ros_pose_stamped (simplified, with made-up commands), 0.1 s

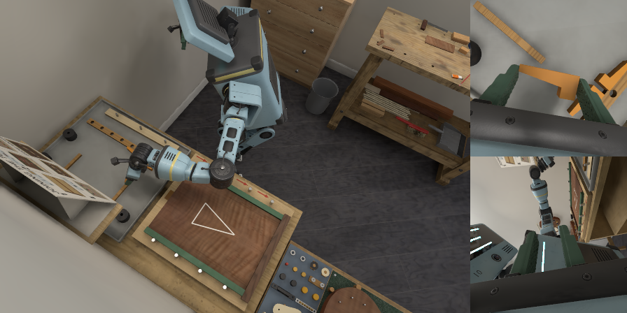R 328 -177 233, 0 100 0, 0 0 -100, 31. L 508 513 114, 43 -2 -90, -4 -100 0, 79. Base. Camera 149 1025 1267, -8 -47 -88, -100 0 9
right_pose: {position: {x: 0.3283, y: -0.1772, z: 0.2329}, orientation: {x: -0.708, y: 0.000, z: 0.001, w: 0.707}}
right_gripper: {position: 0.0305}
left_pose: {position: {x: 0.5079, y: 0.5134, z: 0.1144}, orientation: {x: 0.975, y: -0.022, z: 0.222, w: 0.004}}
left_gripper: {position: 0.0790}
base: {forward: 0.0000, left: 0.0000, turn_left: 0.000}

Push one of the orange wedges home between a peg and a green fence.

right_pose: {position: {x: 0.3285, y: -0.1773, z: 0.2330}, orientation: {x: -0.708, y: 0.000, z: 0.001, w: 0.706}}
left_pose: {position: {x: 0.4548, y: 0.5194, z: 0.1158}, orientation: {x: 0.975, y: 0.047, z: 0.218, w: -0.009}}
left_gripper: {position: 0.0695}
base: {forward: -0.0002, left: -0.0001, turn_left: 0.000}
